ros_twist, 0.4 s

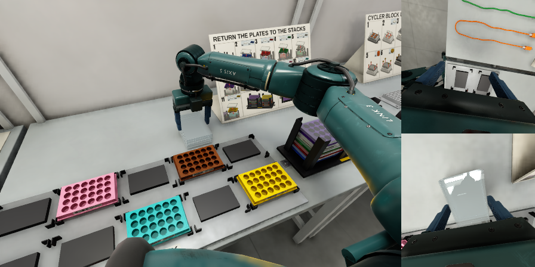R 568 -149 42, 0 0 -100, 2 -100 0, 85. L 290 436 164, -2 1 -100, 100 0 -2, 104. Base. Head -18 43. Camera 108 -26 438, 70 -23 -68, -31 -95 0

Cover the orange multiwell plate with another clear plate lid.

right_twist: {linear: {x: -0.008, y: -0.020, z: 0.076}, angular: {x: 0.00, y: 0.00, z: -0.08}}
right_gripper: {position: 0.076}
left_twist: {linear: {x: 0.000, y: 0.000, z: 0.000}, angular: {x: 0.00, y: 0.00, z: 0.00}}
left_gripper: {position: 0.104}
cmd_vel: {linear: {x: 0.000, y: 0.000}, angular: {z: 0.000}}
head: {pan: 0.00, tilt: 0.00}
